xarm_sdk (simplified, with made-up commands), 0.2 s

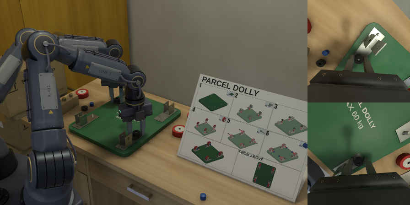R 434 -204 792, 0 0 -100, 87 -50 0, 36. L 582 18 791, 0 0 -100, 51 -86 0, 27. Base. Camera -411 -912 1550, 70 52 -50, 59 -81 -2
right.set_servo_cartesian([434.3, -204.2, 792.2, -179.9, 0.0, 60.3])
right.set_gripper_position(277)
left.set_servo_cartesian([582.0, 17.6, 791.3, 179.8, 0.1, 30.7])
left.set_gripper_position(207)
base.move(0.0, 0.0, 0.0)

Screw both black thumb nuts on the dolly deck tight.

right.set_servo_cartesian([434.4, -203.9, 792.2, -179.9, 0.1, 60.3])
right.set_gripper_position(323)
left.set_servo_cartesian([581.9, 17.7, 791.5, 179.7, 0.1, 30.4])
left.set_gripper_position(323)
